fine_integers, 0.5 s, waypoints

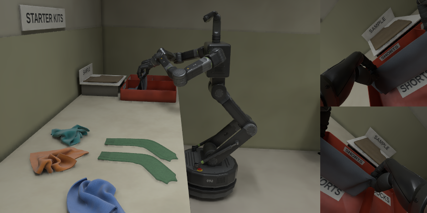R 570 -109 164, 25 3 -97, 96 11 25, 2, tips 15 32 124, 21 49 125, 2 48 126, -13 47 122, -28 49 109. L 568 101 164, 25 -2 -97, -96 9 -25, 4, tips 16 -32 125, 22 -51 126, 4 -52 127, -13 -47 122, -27 -49 109. Base. Camera 341 2279 602, 3 -96 -29, -100 -5 4
57005,-10930,16373,19686,22113,2857,172,1536,3169,12442,2130,4881,12518,198,4801,12596,-1295,4689,12170,-2798,4905,10877,56781,10129,16394,-19948,21840,-2727,424,1586,-3227,12459,2210,-5149,12605,446,-5152,12661,-1254,-4728,12208,-2727,-4905,10929,0,0,0

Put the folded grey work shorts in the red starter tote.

45842,-11138,8065,19135,21521,3857,0,1892,6779,10827,1859,2935,11504,532,3703,11966,-1291,4670,12160,-2783,4893,10871,45601,9912,8001,-19419,21285,-3714,0,1938,-6809,10828,1825,-2925,11523,536,-3888,11967,-1244,-4714,12187,-2732,-4978,10927,3,-17,1
